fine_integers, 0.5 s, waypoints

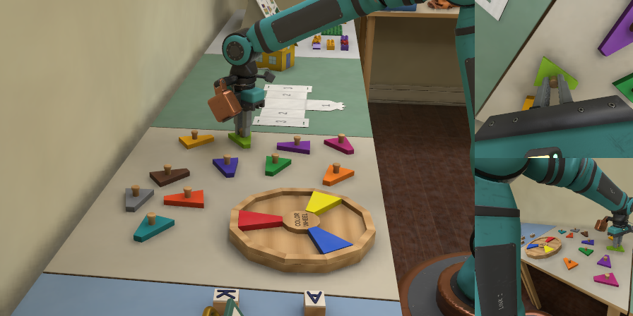R 730 -26 33, 0 0 -100, -95 31 0, 16. Camera 117 1372 632, 37 -83 -41, -91 -41 0
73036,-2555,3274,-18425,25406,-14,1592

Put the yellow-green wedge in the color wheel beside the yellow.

68156,1797,9558,-16170,27047,-83,0
